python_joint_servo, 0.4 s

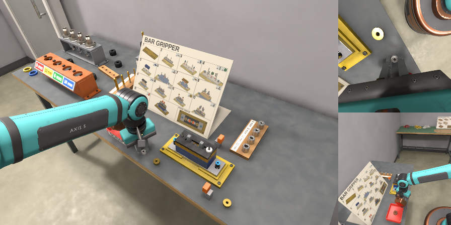R joints 16 -10 123 0 67 -69, 504 -130 15, 0 0 -100, -79 61 0, 17. Camera 90 -457 666, 66 32 -68, 37 -93 -9
arm.servo_j([0.284, -0.179, 2.153, -0.005, 1.167, -1.197])
arm.gripper.move(0.017)

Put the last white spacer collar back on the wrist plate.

arm.servo_j([0.294, -0.196, 2.079, -0.005, 1.258, -1.208])
arm.gripper.move(0.000)
